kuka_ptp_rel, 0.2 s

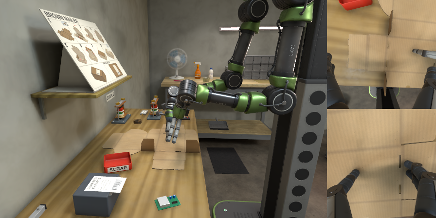R joints -11 8 77 39 -73 90, 526 -74 19, 12 -1 -99, -1 -100 1, 103, tips 0 -60 146, 12 58 147, -12 63 146. L joints -2 -5 105 42 -84 86, 494 132 116, 29 -4 -95, -2 -100 3, 126, tips 0 103 127, 12 -102 129, -12 -102 129. Torso joints 737. Base. Camera 453 1032 498, 8 -96 -28, -100 -8 -1

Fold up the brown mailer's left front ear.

R: PTP_REL {A1 1.75, A2 -0.98, A3 3.87, A4 -0.24, A5 -3.28, A6 0.39}
R: GRIP(60.9)
R: SET_thumb({thumb_x 0.0, thumb_y 24.1, thumb_z -2.0})
R: SET_index({index_x 0.0, index_y -18.3, index_z 0.0})
R: SET_middle({middle_x 0.0, middle_y -18.2, middle_z 0.5})
L: PTP_REL {A1 -0.03, A2 -0.26, A3 0.32, A4 -0.01, A5 0.04, A6 0.00}
